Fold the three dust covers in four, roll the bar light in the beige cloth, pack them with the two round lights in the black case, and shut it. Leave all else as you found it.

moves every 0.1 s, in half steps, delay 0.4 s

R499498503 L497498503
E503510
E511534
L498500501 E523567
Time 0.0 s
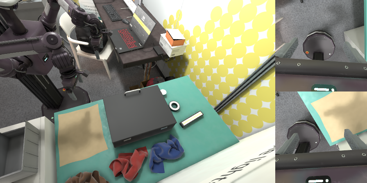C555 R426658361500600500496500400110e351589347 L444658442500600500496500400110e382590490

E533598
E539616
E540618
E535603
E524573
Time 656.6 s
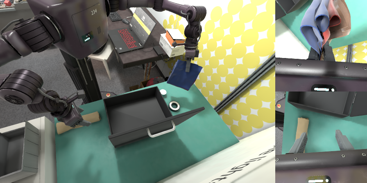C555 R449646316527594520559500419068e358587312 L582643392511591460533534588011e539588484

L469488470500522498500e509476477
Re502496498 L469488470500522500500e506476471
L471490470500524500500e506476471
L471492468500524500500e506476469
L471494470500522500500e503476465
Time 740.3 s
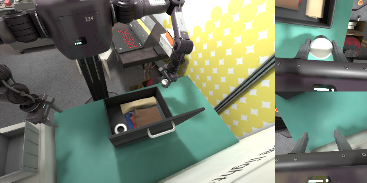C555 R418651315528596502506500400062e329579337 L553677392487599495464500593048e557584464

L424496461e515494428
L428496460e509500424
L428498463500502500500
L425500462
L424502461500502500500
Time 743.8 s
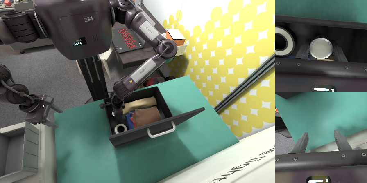C555 R418651315528596502506500400062e329579337 L476706348487599496468500595048e541605388

hold
hold
L501498502
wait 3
L500500503
L500504503
L501506502
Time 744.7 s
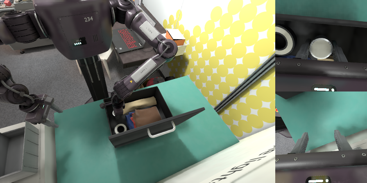C555 R418651315528596502506500400062e329579337 L476707348487599496468500595048e541605388

L501504502
L501504502
L501504502
L500504503
L500504503
L501504502
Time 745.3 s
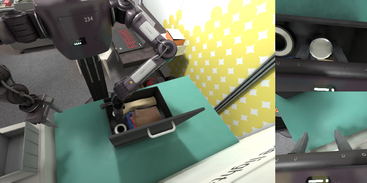C555 R418651315528596502506500400062e329579337 L476708348487599496468500595048e541606388

L501504502
L500504503
L500498503
hold
hold
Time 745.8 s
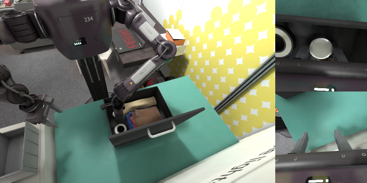C555 R418651315528596502506500400062e329579337 L476709348487599496468500595048e540607388

hold
hold
hold
L502500503500500500518
hold
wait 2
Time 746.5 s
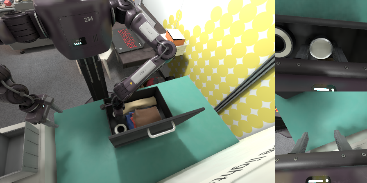C555 R418651315528596502506500400062e329579337 L476709348487599496468500595048e540607388

hold
L500498503
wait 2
L501494502
L501486502
L501478502
L502472503
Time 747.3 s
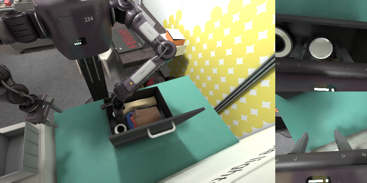C555 R418651315528596502506500400062e329579337 L476709348487599496468500595066e540607388

L502466503
L502462503
L504460505
L505456503
L510454503
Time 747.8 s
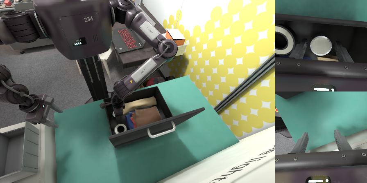C555 R418651315528596502506500400062e329579337 L476705348487599496468500595066e541605389

L511450501
L514444499
L519440498e516460508
L523438497
L526438497498500501495
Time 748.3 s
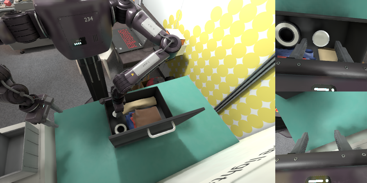C555 R418651315528596502506500400062e329579337 L478694349487599496468500595066e545599390

L528438496495500504500
L532438495492500506491
L537438492491500507500
L541436491491500507494
L547436491492502509500
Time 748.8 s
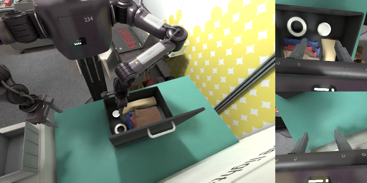C555 R418651315528596502506500400062e329579337 L483677347486599495468500595066e549590394

L550436489492502509495
L551436488491502507500
L552436485491500507496e517476548
L553438484492500509500e513478543
L550440483492502509496e507482535
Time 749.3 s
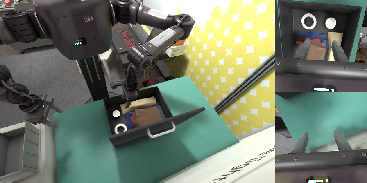C555 R418651315528596502506500400062e329579337 L494660345480597487468506595052e557583407

L546442481491502507500
L542442480491500507496
L540444479493500508500
L538446478495500506496e496472498
L537448476497502505500e494462492
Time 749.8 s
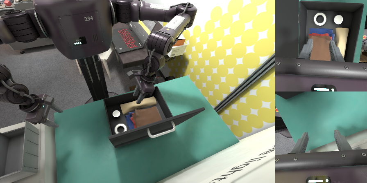C555 R418651315528596502506500400062e329579337 L508642340471594479469512594039e561577421

L537448473495502506496e491462489
L536448472495500506500e491466489
L537448469495500506496e489464483
L537452469495502506500e487464477
L534454469497502505500e485462474
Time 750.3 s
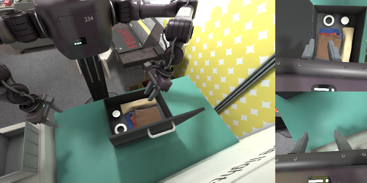C555 R418651315528596502506500400062e329578337 L520627333465590474469516594031e561571424

L526462475497500505500e486472475
L518474481e488478481
L509486493498500501500e492486486
hold
hold
